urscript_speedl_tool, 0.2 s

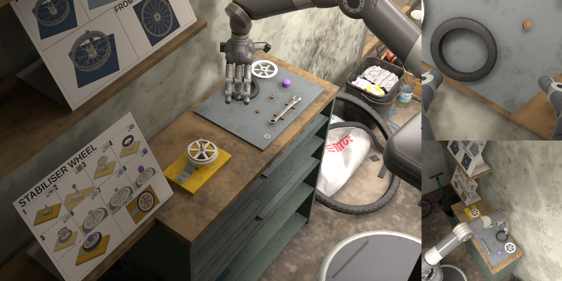R 95 1322 1535, 0 100 -2, -6 -2 -100, 136, tips 0 -81 176, 30 124 157, 0 78 178, -30 125 157. Camera 1424, 0 73 69, 100 0 0

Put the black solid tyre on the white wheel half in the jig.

speedl(in_tool([0.053, -0.152, 0.091, 0.03, 0.00, -0.08]), a=5)
rq_move(27)
set_thumb([0.000, 0.000, 0.000])
set_index([0.000, 0.000, 0.000])
set_middle([0.000, 0.000, 0.000])
set_ring([0.000, 0.000, 0.000])
